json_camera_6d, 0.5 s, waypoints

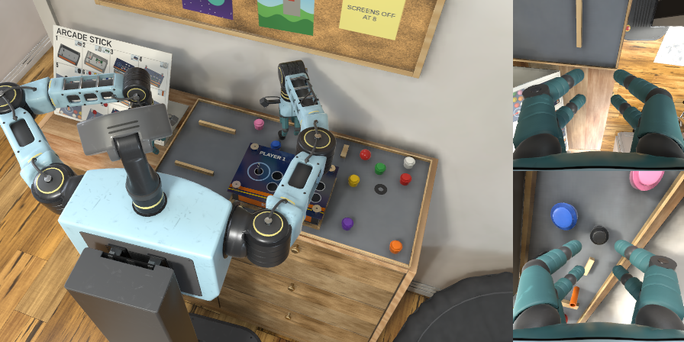R 103 -143 1543, 2 59 81, -8 -80 59, 38, tips 19 -27 131, 19 27 131, -19 27 131, -19 -27 131. L -293 -82 1389, 2 59 81, -26 78 -57, 34, tips 18 25 131, 19 -25 131, -19 -25 131, -19 25 131. Base. Camera 1227, -1 -59 -81
{"right": {"position": [0.103, -0.143, 1.543], "rotation": [-0.996, 0.080, -0.035, -0.085, -0.804, 0.589], "gripper": 0.038, "thumb": [0.019, -0.027, 0.131], "index": [0.019, 0.027, 0.131], "middle": [-0.019, 0.027, 0.131], "ring": [-0.019, -0.027, 0.131]}, "left": {"position": [-0.293, -0.082, 1.389], "rotation": [0.965, 0.202, -0.169, -0.263, 0.779, -0.569], "gripper": 0.034, "thumb": [0.018, 0.025, 0.131], "index": [0.019, -0.025, 0.131], "middle": [-0.019, -0.025, 0.131], "ring": [-0.019, 0.025, 0.131]}, "base": [0.000, 0.000, 0.000]}

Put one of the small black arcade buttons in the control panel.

{"right": {"position": [0.102, -0.127, 1.568], "rotation": [-0.996, 0.079, -0.035, -0.085, -0.803, 0.589], "gripper": 0.038, "thumb": [0.019, -0.027, 0.131], "index": [0.019, 0.027, 0.131], "middle": [-0.019, 0.027, 0.131], "ring": [-0.019, -0.028, 0.131]}, "left": {"position": [-0.293, -0.082, 1.390], "rotation": [0.965, 0.202, -0.169, -0.263, 0.779, -0.569], "gripper": 0.034, "thumb": [0.018, 0.025, 0.131], "index": [0.019, -0.025, 0.131], "middle": [-0.019, -0.025, 0.131], "ring": [-0.019, 0.025, 0.131]}, "base": [0.000, 0.000, 0.000]}
